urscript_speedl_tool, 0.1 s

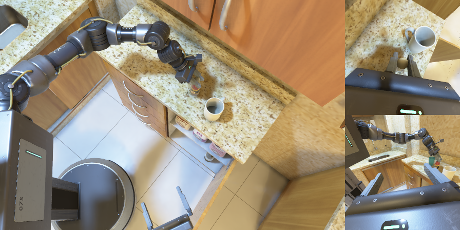R -34 921 37, -40 8 91, 91 -10 40, 110. L 116 1088 520, 60 76 -24, -37 0 -93, 25. Camera 1999, 0 95 32, 100 0 0

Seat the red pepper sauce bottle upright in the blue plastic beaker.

speedl(in_tool([0.000, 0.000, 0.000, 0.00, 0.00, 0.00]), a=5) # right
rq_move(0) # right
speedl(in_tool([0.065, -0.001, -0.076, 0.00, 0.00, 0.00]), a=5) # left
rq_move(254) # left
